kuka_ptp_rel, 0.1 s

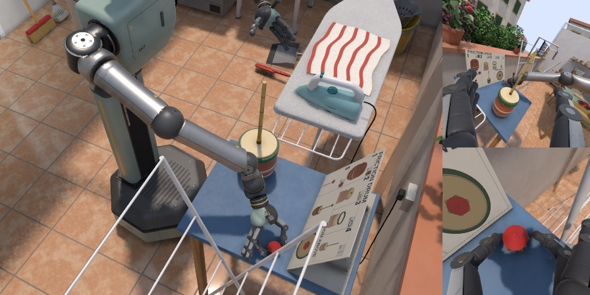R joints 77 8 -124 39 -41 -27 -109, 806 -255 34, 62 -38 -69, -52 -85 0, 55, tips 0 -37 145, 23 102 129, 0 35 146, -23 101 131. L joints 10 116 -50 135 39 22 -164, 467 259 414, 63 -77 -7, -70 -60 39, 126, tips 0 76 145, 23 -74 147, 0 -74 147, -23 -74 147. Torso joints 793. Base. Camera 1017 -853 1364, -35 50 -79, 83 56 -1

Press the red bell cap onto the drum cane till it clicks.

R: PTP_REL {A1 -0.01, A2 -0.01, A3 0.00, A4 -0.05, A5 0.01, A6 0.02, A7 -0.02}
R: GRIP(43.9)
R: SET_thumb({thumb_x 0.0, thumb_y 1.9, thumb_z 0.1})
R: SET_middle({middle_x 0.0, middle_y -2.0, middle_z 0.1})
